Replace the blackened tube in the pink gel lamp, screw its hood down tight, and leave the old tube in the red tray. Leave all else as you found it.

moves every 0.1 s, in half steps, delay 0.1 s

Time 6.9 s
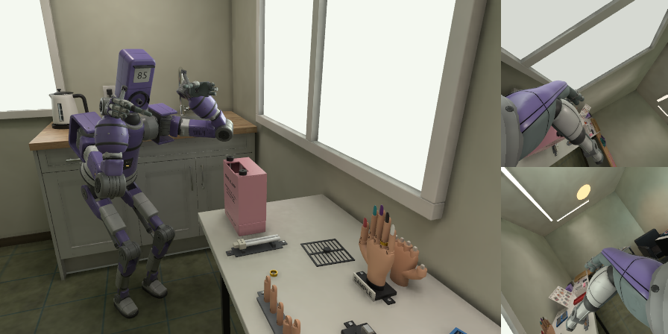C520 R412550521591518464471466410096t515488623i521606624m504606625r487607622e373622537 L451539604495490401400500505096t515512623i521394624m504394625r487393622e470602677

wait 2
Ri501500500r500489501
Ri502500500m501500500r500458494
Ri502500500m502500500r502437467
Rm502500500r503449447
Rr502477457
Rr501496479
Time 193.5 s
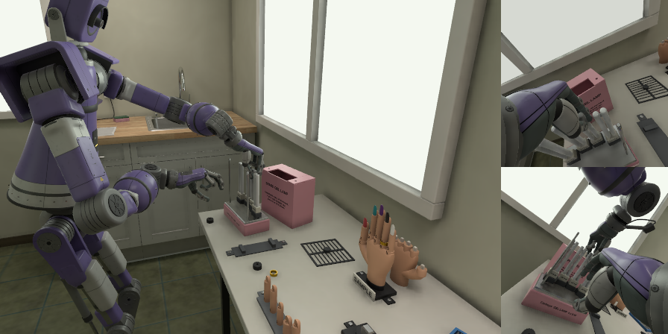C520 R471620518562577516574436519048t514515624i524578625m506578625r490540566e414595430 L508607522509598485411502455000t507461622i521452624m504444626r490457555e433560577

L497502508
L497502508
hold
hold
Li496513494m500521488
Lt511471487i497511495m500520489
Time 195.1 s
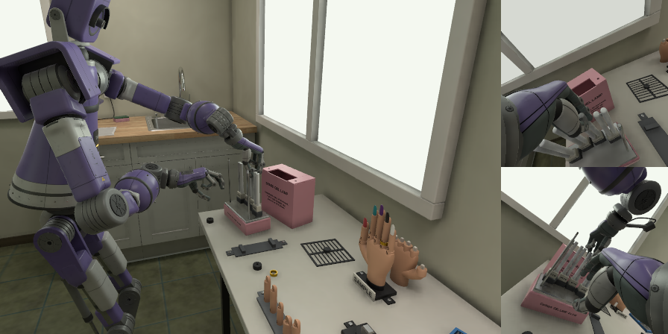C520 R472620518563576516574435519048t514515624i524578625m506578625r490540566e414595430 L507606523508599485411500454000t509462623i523451625m507443627r490457555e433559578

hold
Lm500511495
Lt506491497i498504498m500509495
L500500500t502496499i499502499m500504498
L500504500t500501500i500499500m499500500
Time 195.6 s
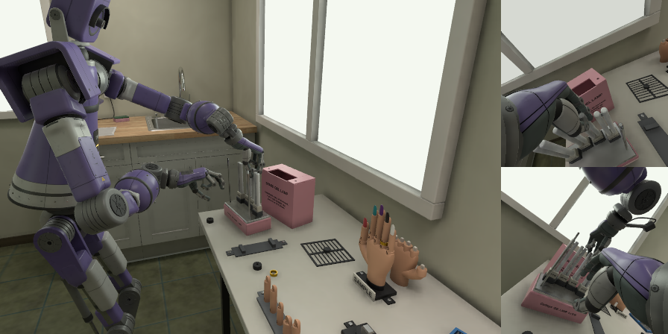C520 R472620518563576516574435519048t514515624i524578625m506578625r490540566e414595430 L507606523508599485411500455000t509462623i524451625m506443627r490457555e433559578

L497506500i500499500m500499500
L496502502t500503500i500499500m500499500
L496488502t500503500i499499499m500499499
L496470502t500505500i500497499m500497499e508480506
L490448503496498499500t503510501i500486500m500493498r500502505
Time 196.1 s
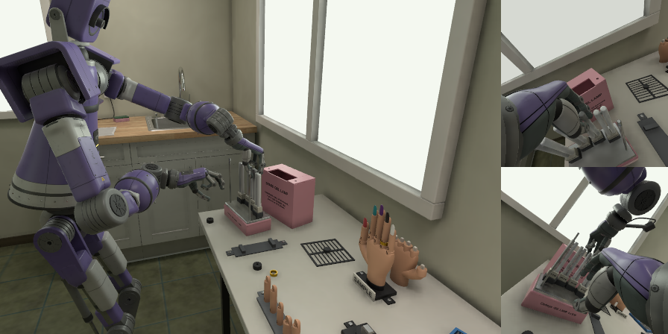C520 R471620518562576516574436519048t514515624i524578625m506578625r490540566e414595430 L507605522508599485411500455007t509464623i525446626m506438628r490457555e433559577

L479438505492500497500t504515501i498479499m500488497r500501505
L458436507481500492500t504511501i498480498m500489497r500501505
L440442509473502486500t503505500i499492499m500495499r500501505
L440454509473502486500t502501500i500501501m500500501r500501505
L457470506480502491500r500501504
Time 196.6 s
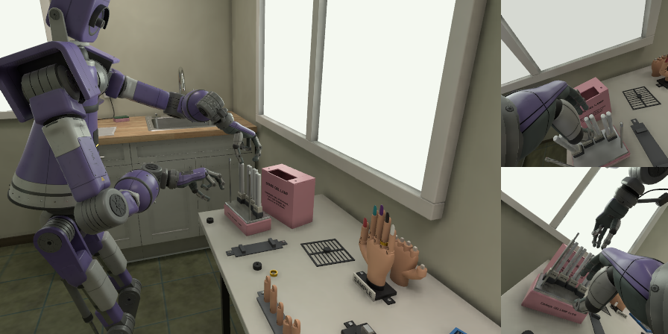C520 R471620518562576516574436519048t514515624i524578625m506578625r490540566e414595430 L500590523514595473411500455039t514478624i523424624m506425624r490458562e429556587

L476484503486500495500m500502500
hold
hold
hold
Lt500501500i500499500
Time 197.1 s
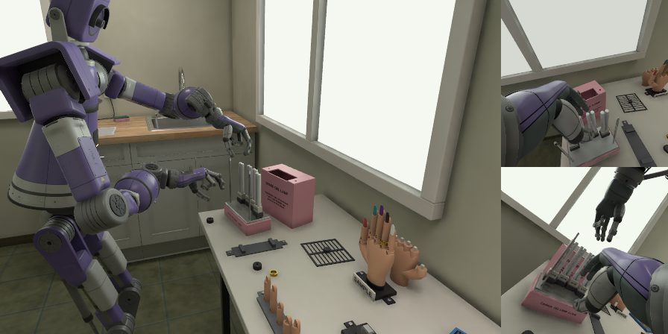C520 R471620518563576516574436519048t514515624i524578625m506578625r490540566e414595430 L494586524518591463411500455036t515479624i523427625m506428625r490459566e423558593

Lt500511502i501486500m500493501r500501504
Lt497532499i500465495m500474499r499495523
Lt501547488i498453486m499456491r497462547
Lt501545481i497459483m498454485r496424539
Lt501528483i498475486r498423517
Lt500512490m499483490r501446492
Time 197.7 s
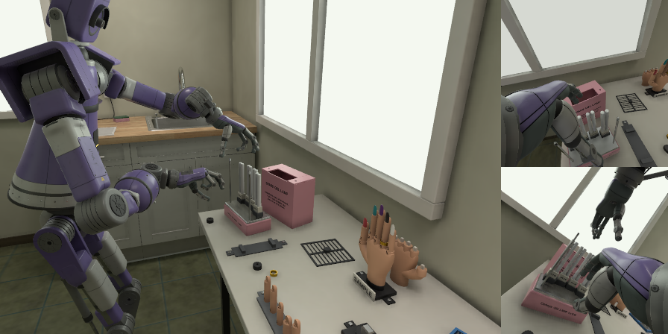C520 R471620518563576516574435519048t514515624i524578625m506578625r490540566e414595430 L494586524518591463411500455096t515524616i522381614m505386618r487426613e423557593

Lm500493495r501477490
Lt501502498r501490494
L508500503t501496505i500506505m500505505r500502503
L530500509t500496505m500505505r500503504e508488499
L558504519t500496504i500506505m500506505r500504504
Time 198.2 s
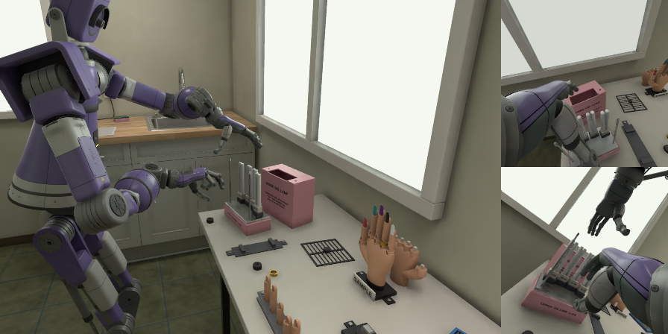C520 R471620518563576516574435519048t514515624i524578625m506578625r490540566e414595430 L494586524518591464411500455096t515535608i521371608m504371609r487371606e423557593

L587510529498498499500t500496503i500505504m500505504r500504504
L604520536497496498500t500496502m500504502r500504503
L614532539495492497500e526498467
L608542537493490495500t500500499i500502500m500502500e528502461
L606550537491488491500t500498501i500503501m500502501e527508451
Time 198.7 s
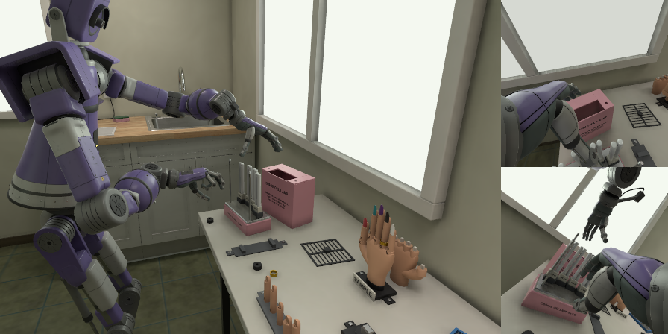C520 R471620518563576516574436519048t514515624i524578625m506578625r490540566e414595430 L517590531519590462412499453096t515529613i521379615m504379616r487378612e429555588

L595552535491486491500t500499501i500499500m500499500e525510447
L572542526493488493500t500500501i500500501m500499500
L546530515t500497502i500503502m500501501
L521514508500496497500t500501499i500500499m499500500
Lt500500499m500499500
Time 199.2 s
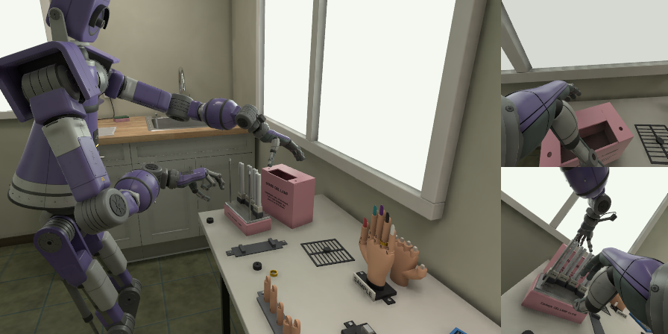C520 R471620518562576516574436519048t514515624i524578625m506578625r490540566e414595430 L538601538527587458416500445096t515527614i521381616m504379616r487378612e435557576

Lt500501499i500497498m500499499
hold
hold
L498516499t501497503i500503503m500504504r500505503
L498532499t501496503i500504503r500506504
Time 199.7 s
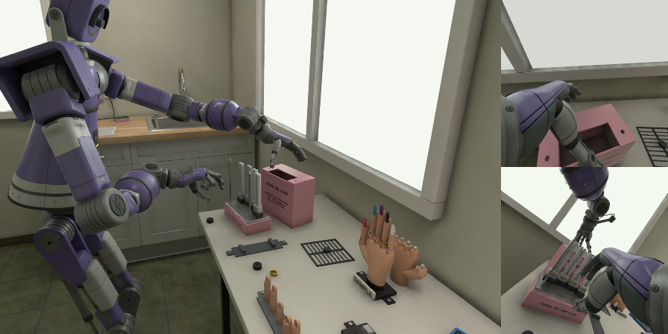C520 R471620518563576516574435519048t514515624i524578625m506578625r490540566e414595430 L539601539528587459417500444096t514527614i521379614m504379616r487378612e435557575

L498542499t500496503i500505504m500505504
L501540498t500497502i500506504m500506504r500504503
L500540500t500498501i500505504m500506504r500505503
L500534500t500498500i500507503m500506503r500505503
L500518500t500497501i500508504m500507503r500505503
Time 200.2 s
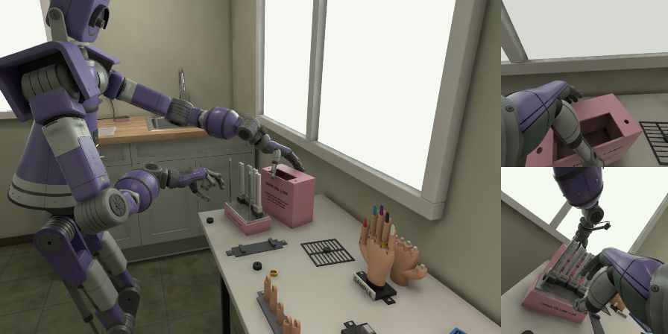C520 R471620518563576516574436519048t514515624i524578625m506578625r490540566e414595430 L539612539528587459417500444096t515521618i521387621m504387623r488387618e435560572

Lt500497502i500507503m500506502r500504503
Lt500497502m500505501r500505502
Lt500497502i500504502m500505501r500506501
Lt500495503i500499500m500505501r500506501
Lt500495502m500506500r500506500
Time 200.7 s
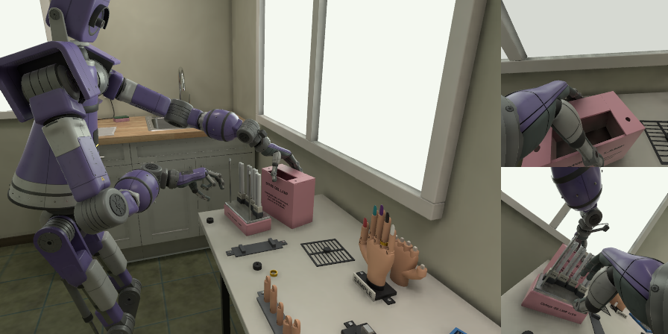C520 R471620518563576516574435519048t514515624i524578625m506578625r490540566e414595430 L539613539528587459417500444096t515517621i521394624m504396625r488395621e434561571

Lt500494503r500505500
Lt501499501m500504500r500505500
Lt500488504i499509503r500502500
Lt500473505i499516505m500507501r500504501
Lt500460505i499521505m500510501r500505501
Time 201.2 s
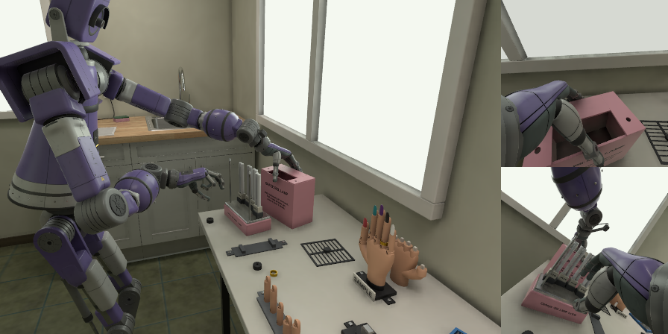C520 R471620518563576516574435519048t514515624i524578625m506578625r490540566e414595430 L539613539528587459417500445096t515515622i521394624m504400625r488400621e434561571

Lm500511500r500506501
Li499520504m500513500
Lt499464503m501513500
L500504500499500502500i499519504
hold
L500502500
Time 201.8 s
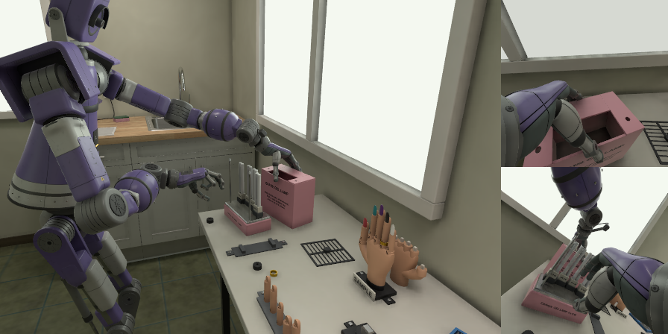C520 R471620518563576516574435519048t514515624i524578625m506578625r490540566e414595430 L538613538528586458417500445096t516511623i522397625m504400626r487400622e434561572

L502498501t498464504r501507501
L502488501
L502474501
L501442498
L501414498e506464526
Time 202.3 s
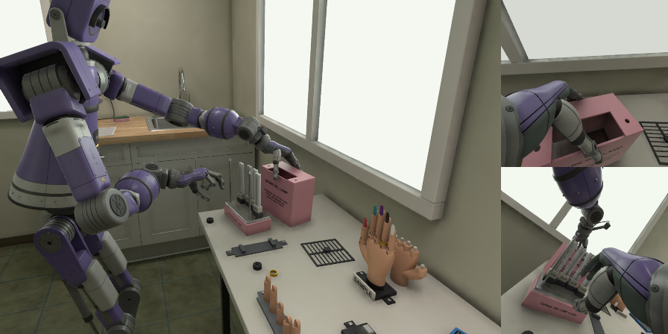C520 R472620518562576516574436519048t514515624i524578625m506578625r490540566e414595430 L539610539527587458417500444096t514512623i522397625m503400626r487399622e434561573

L500388500e511452530
L499380502e512450525
L498378499i498516504e512448518
L497376498e512446514
L486380495500502500500e509448516
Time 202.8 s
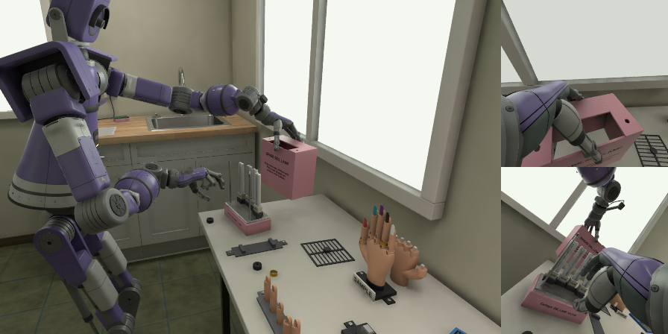C520 R472620518563576516574435519048t514515624i524578625m506578625r490540566e414595430 L538581538528587458417500444096t514512623i522396625m503400626r487400622e437550579

L474384492e503452520
L454398485500504500500e496460527
L434408478500506500500
L418434474500506500500
L407454469500508500500
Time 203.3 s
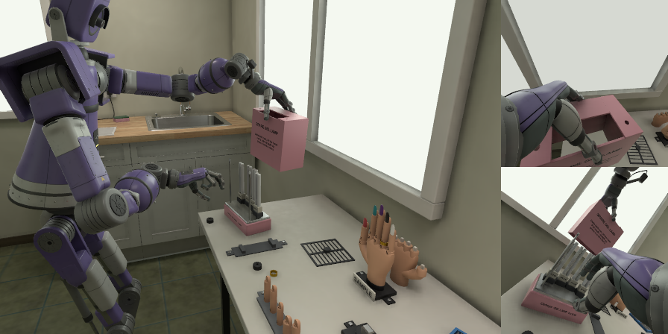C520 R471620518563576516574435519048t514515624i524578625m506578625r490540566e414595430 L527554535527586458415501447096t513512623i522397625m503400626r487400622e437539585

L402476465500508503500
L401488467500508503500e478502531
L413498471499508502500e482502526
L434500478499506502500
L463502486t502464504r502507501
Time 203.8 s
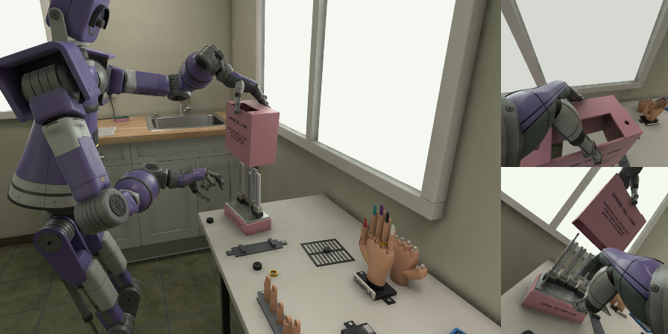C520 R471620518562576516574436519048t514515624i524578625m506578625r490540566e414595430 L504549527525586456412501452096t513512623i522397625m503400626r487400622e431539593

hold
L500500500
hold
hold
R498510506499508512500 L499510502495498494500
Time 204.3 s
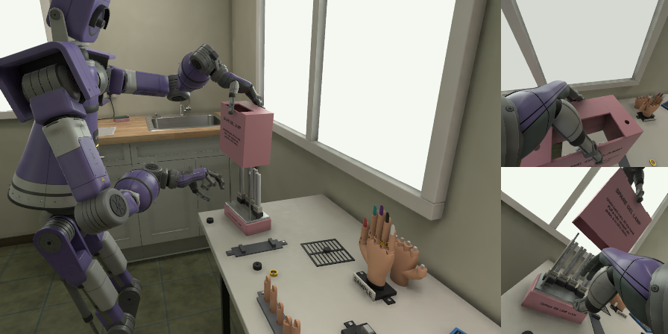C520 R471620518563576516574435519048t514515624i524578625m506578625r490540566e414595430 L501550526523587456412500453096t514512623i522397625m503400626r487400622e430539594

R496522512500516524500 L499528502489498488500
R495534518501524537500 L498562503490498490500
R493538520499530543500 L498586503
R494542523498532548500 L499604502i497516503m502512500e471552507
R495542521499530546500 L500604500e473546503
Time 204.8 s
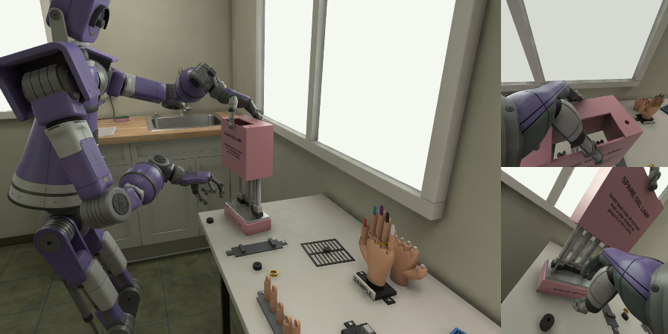C520 R470628522541591506591459503048t514515624i524578625m506578625r490540566e412598441 L501564526529582451413502452096t514512623i522397625m503400626r488400622e425549597

R493542520499530546500 L500604500e473544500
R493542520499530546500 L498604499e473546496
R496536517500526539500 L499584502t500465504i499512503m501513500e479538495
R496528512499520529500 L499570502e483530496
R498514506500510514500 L500552500e488522496
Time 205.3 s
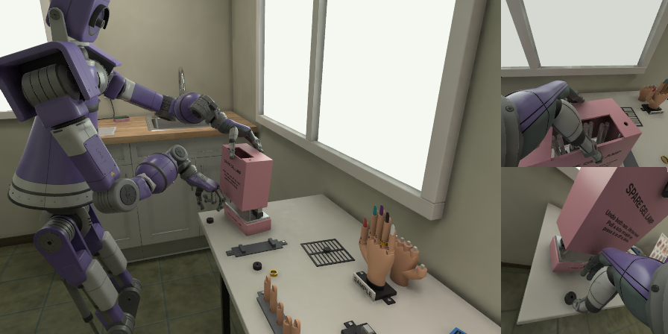C520 R467639526504600500598496479048t514515624i524578625m506578625r490540566e411598460 L501589526529582451412502452096t514511623i520399626m504400626r488400622e418560596

R500504503501504506500 L498542499e491516496
L498522499
hold
hold
hold
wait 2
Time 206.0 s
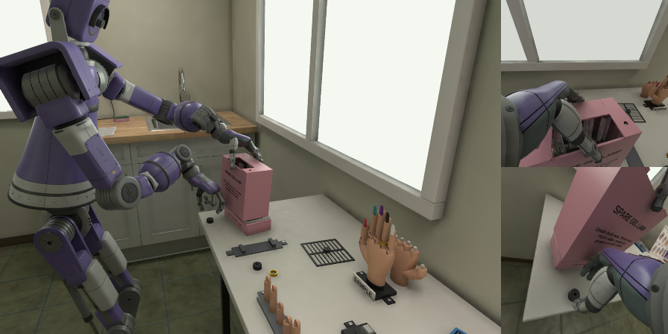C520 R467640527500600500597500476048t514515624i524578625m506578625r490540566e411598463 L501597526529582451412502452096t514511623i520398626m504400626r487400622e416564596

Lr500508501
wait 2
R497522498t501505500i500495500m500495500 L499498502500502493500
R492544497 L497498500500502486500
R494552498i500495500m500495500 L497504500
R498544499t500504500i500495500m500495500 L497510500
R498526499t500504500i500495500m500495500 L500518500i500511502
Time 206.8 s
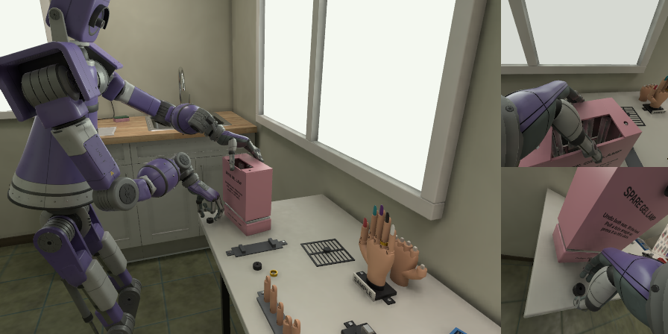C520 R466648526500600500597500476039t515520624i524573625m506573625r490540566e410598463 L501597526534580451412508452096t514511623i520398626m504400626r487400622e414566596

R498510499i500495500m500495500e504500498 L500520500
Rt500504500i500495500m500495500e507498497 L500512500
Rt500504500i500495500m500495500 L499506502500500500500
Rt500504500i500495500m500495500
Rt500504500i500494500m500495500
